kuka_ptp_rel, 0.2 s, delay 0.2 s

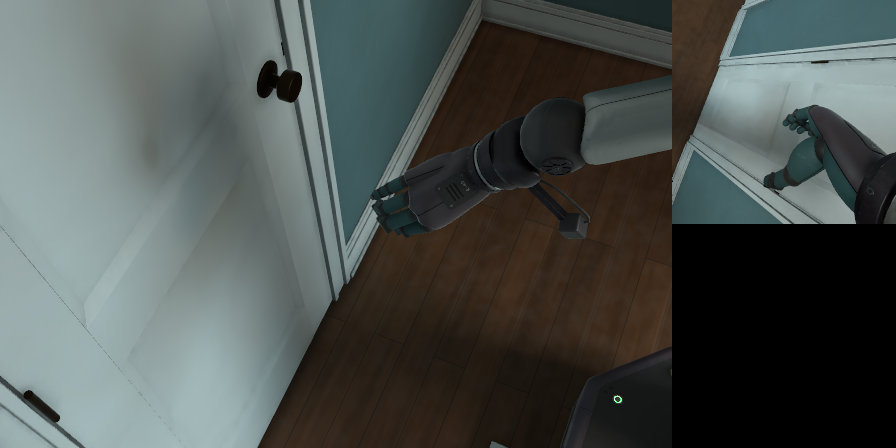R joints 27 13 -5 108 -4 17 -60, 474 -309 1107, -1 -66 -76, 95 23 -21, 86, tips 15 -4 124, 21 97 125, 4 98 125, -12 98 122, -28 97 106. Torso joints 715. Camera 706 208 1969, -11 -52 -85, -94 34 -8

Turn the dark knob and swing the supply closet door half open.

PTP_REL {A1 -3.76, A2 3.72, A3 -6.93, A4 0.84, A5 -3.06, A6 -7.10, A7 -3.60}
GRIP(85.9)
